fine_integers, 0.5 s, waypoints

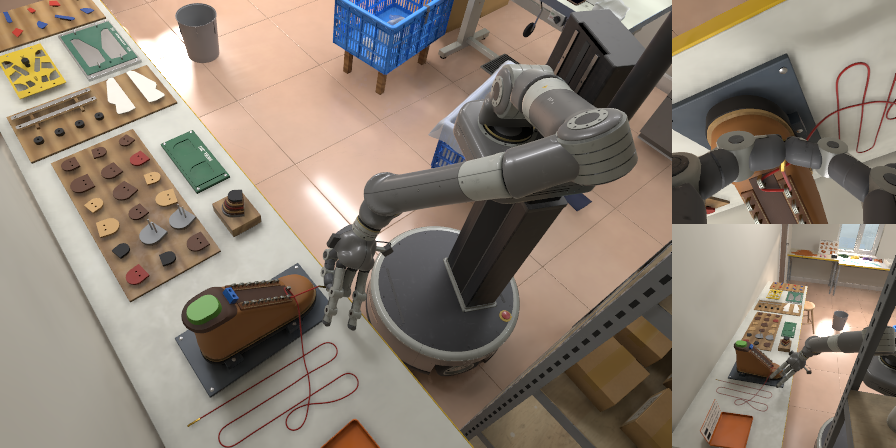R 558 260 97, 46 25 -85, -6 97 25, 0, tips 0 -10 158, 30 109 170, 0 9 161, -30 100 173. Base. Camera 701 771 1128, -16 -55 -82, -98 21 5
55780,25986,9742,97,26326,3558,0,0,-1040,15847,3034,10889,16951,0,889,16059,-3034,10042,17343,0,0,0

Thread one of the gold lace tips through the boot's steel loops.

59774,23223,9188,-9126,26967,666,0,0,-652,15636,3034,10772,17022,0,295,15742,-3034,10000,17365,9,0,-7
